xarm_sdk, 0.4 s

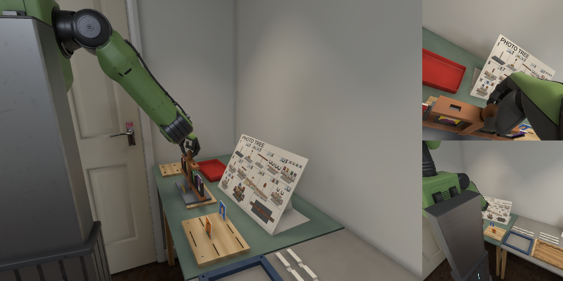R 339 -446 206, -3 1 -100, -17 -99 0, 20, tips 15 29 124, 24 65 126, 5 64 125, -10 42 56. Base. Camera -659 -306 558, 93 -23 -28, -25 -97 -3
arm.set_servo_cartesian([339.5, -445.8, 205.9, -179.9, 1.6, -9.8])
arm.set_gripper_position(181)
arm.move_thumb(14.6, 29.3, 124.1)
arm.move_index(23.8, 65.2, 125.6)
arm.move_middle(5.4, 64.3, 125.0)
arm.move_ring(-10.0, 42.3, 55.9)
base.move(0.0, 0.0, 0.0)

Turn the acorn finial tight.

arm.set_servo_cartesian([339.2, -446.6, 206.9, -179.9, 1.6, -9.9])
arm.set_gripper_position(236)
arm.move_thumb(14.8, 25.8, 124.4)
arm.move_index(24.0, 68.9, 125.5)
arm.move_middle(5.4, 67.8, 125.0)
base.move(0.2, 0.0, 0.0)
